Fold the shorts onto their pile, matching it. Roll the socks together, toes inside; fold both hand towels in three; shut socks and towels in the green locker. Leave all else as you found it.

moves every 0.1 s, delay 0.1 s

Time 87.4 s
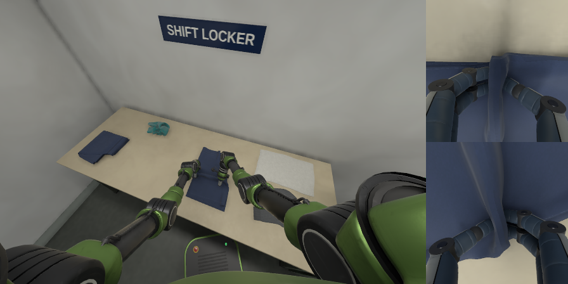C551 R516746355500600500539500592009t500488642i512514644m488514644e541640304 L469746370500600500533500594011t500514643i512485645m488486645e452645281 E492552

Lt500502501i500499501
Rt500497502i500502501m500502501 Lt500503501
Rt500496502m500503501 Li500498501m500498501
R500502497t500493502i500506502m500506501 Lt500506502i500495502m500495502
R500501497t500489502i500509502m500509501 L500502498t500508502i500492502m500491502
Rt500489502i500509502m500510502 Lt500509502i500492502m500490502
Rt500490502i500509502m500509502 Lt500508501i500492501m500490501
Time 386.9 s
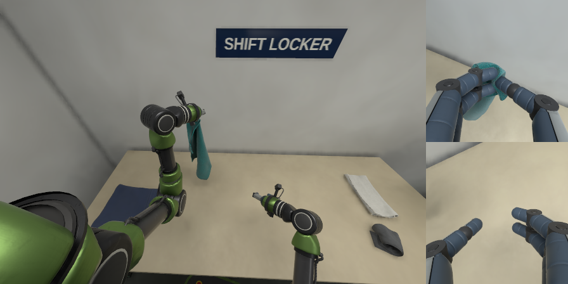C541 R561662336502574567596518478040t500471646i512528647m488528647e555659219 L480580385502558582595472517000t500506642i512492644m488492644e459637316 E515542

hold
hold
hold
hold
hold
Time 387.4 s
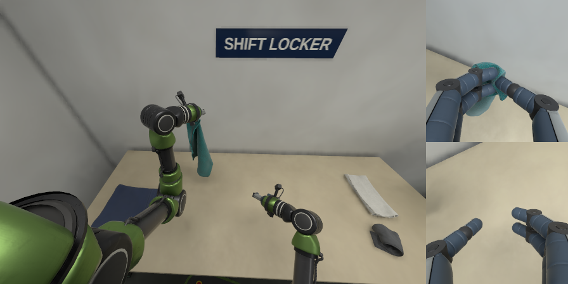C541 R561662336502574567596518478040t500471646i512528647m488528647e555659219 L480580385502558582595472517000t500506642i512492644m488492644e459637316 E515542

hold
hold
hold
hold
hold
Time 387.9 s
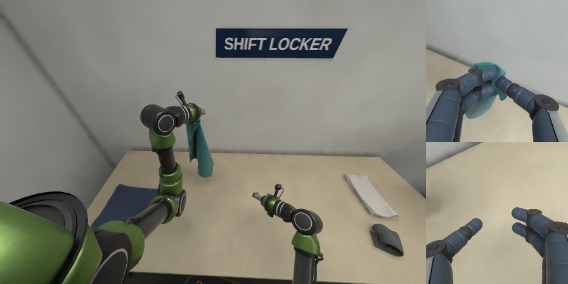C541 R561662336502574567596518478040t500471646i512528647m488528647e555659219 L480580385502558582595472517000t500506642i512492644m488492644e459637316 E515542

hold
hold
hold
hold
hold
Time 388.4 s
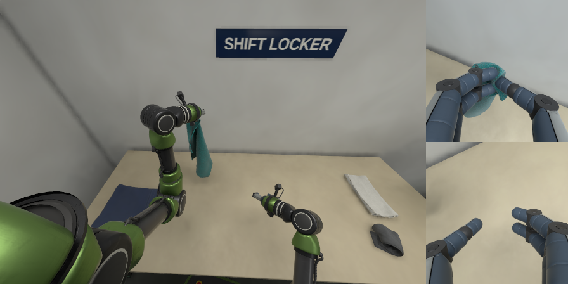C541 R561662336502574567596518478040t500471646i512528647m488528647e555659219 L480580385502558582595472517000t500506642i512492644m488492644e459637316 E515542

hold
hold
hold
hold
hold
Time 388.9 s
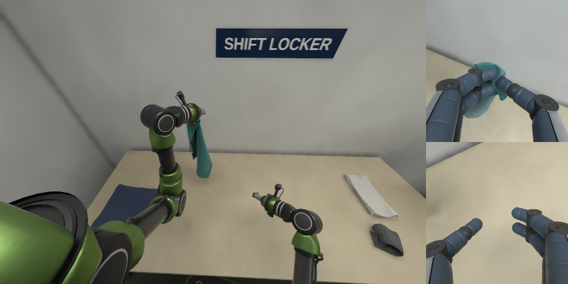C541 R561662336502574567596518478040t500471646i512528647m488528647e555659219 L480580385502558582595472517000t500506642i512492644m488492644e459637316 E515542

hold
hold
hold
hold
hold
